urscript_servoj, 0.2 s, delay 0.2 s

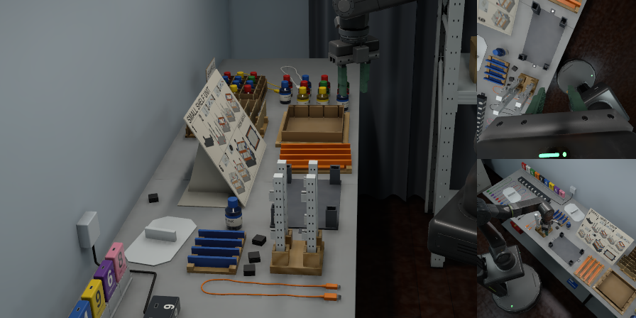R joints -15 9 98 0 73 49, 415 29 363, 0 -1 -100, -55 -83 0, 44. Torso joints 526. Base. Camera -358 1453 936, 57 -71 -42, -80 -60 -5
servoj([-0.2683, 0.1628, 1.7030, -0.0057, 1.2772, 0.8568])
rq_move(152)
set_torso([0.526])
set_base([0.000, 0.000, 0.0000])

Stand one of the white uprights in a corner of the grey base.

servoj([-0.5233, 0.2477, 1.7095, 0.0004, 1.1806, 1.3704])
